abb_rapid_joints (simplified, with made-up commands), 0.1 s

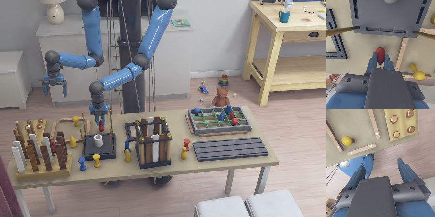R joints 40 -8 128 0 -114 -40, 312 -410 161, 8 -7 -99, 0 -100 7, 94. L joints -45 27 64 0 -91 45, 447 -150 62, 0 0 -100, 0 -100 0, 22. Torso joints 736. Base. Camera 1901 137 1226, -81 3 -59, 3 100 1
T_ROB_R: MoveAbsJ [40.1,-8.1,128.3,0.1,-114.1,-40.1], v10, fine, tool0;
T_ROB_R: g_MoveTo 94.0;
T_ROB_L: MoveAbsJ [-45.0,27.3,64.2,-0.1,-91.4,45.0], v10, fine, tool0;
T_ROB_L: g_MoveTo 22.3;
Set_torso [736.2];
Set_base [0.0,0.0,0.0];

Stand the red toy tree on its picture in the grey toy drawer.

T_ROB_L: MoveAbsJ [-44.6,26.3,71.1,-0.1,-97.4,44.6], v300, fine, tool0;
T_ROB_L: g_MoveTo 0.0;
Set_base [-0.1,-0.2,0.0];
